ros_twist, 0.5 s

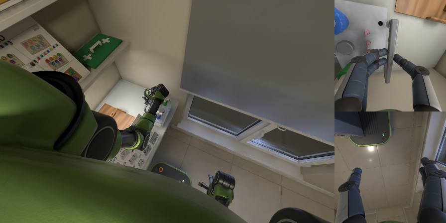R 153 -219 118, 11 0 -99, 99 0 11, 126, tips 0 -75 146, 12 74 147, -12 74 147. L 525 393 175, 0 24 -97, -3 97 24, 11, tips 0 14 145, 12 -14 147, -12 -14 146. Base. Head 25 62. Camera 90 28 1041, 43 20 -88, 42 -91 0

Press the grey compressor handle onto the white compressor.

right_twist: {linear: {x: 0.000, y: 0.000, z: 0.000}, angular: {x: 0.00, y: 0.00, z: 0.00}}
right_gripper: {position: 0.126}
right_thumb: {thumb_x: 0.000, thumb_y: 0.000, thumb_z: 0.000}
right_index: {index_x: 0.000, index_y: 0.000, index_z: 0.000}
right_middle: {middle_x: 0.000, middle_y: 0.000, middle_z: 0.000}
left_twist: {linear: {x: 0.001, y: -0.019, z: -0.004}, angular: {x: -0.09, y: 0.00, z: 0.02}}
left_gripper: {position: 0.000}
left_thumb: {thumb_x: 0.000, thumb_y: -0.002, thumb_z: -0.001}
left_index: {index_x: 0.000, index_y: 0.003, index_z: 0.000}
left_middle: {middle_x: 0.000, middle_y: 0.000, middle_z: 0.000}
cmd_vel: {linear: {x: 0.000, y: 0.000}, angular: {z: 0.000}}
head: {pan: 0.00, tilt: 0.00}
